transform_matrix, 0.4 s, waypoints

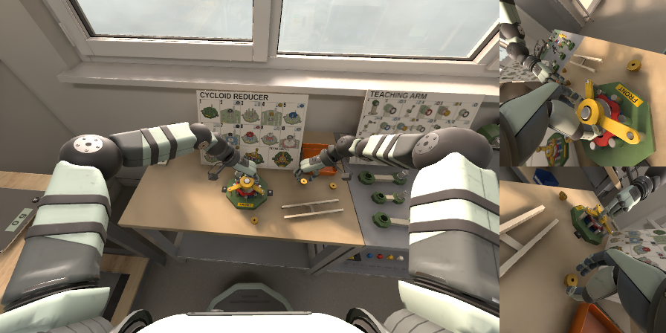R 546 -221 36, 0 0 -100, 8 100 0, 31, tips 13 18 105, 20 61 105, 5 61 105, -8 34 56. L 511 5 71, 1 0 -100, 8 100 0, 32, tips 13 -8 105, 13 -67 105, 6 -38 52, -8 -36 47. Base. Head 0 52. Camera 131 -1 644, 62 0 -79, -1 -100 0
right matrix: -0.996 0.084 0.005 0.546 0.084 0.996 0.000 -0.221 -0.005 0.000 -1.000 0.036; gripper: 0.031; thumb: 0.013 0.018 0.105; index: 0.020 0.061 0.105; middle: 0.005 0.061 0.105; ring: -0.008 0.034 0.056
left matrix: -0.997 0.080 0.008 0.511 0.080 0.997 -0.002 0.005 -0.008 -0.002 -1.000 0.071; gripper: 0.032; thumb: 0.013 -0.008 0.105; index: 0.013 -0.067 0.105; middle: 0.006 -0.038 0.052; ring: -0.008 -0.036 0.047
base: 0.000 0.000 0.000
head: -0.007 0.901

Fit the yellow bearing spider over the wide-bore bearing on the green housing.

right matrix: -0.997 0.079 0.005 0.547 0.079 0.997 -0.002 -0.220 -0.005 -0.001 -1.000 0.035; ring: -0.008 0.034 0.055
left matrix: -0.996 0.089 -0.003 0.511 0.089 0.996 -0.003 0.005 0.003 -0.003 -1.000 0.067; gripper: 0.017; thumb: 0.014 -0.027 0.103; index: 0.015 -0.049 0.102; middle: 0.006 -0.038 0.053; ring: -0.008 -0.035 0.048
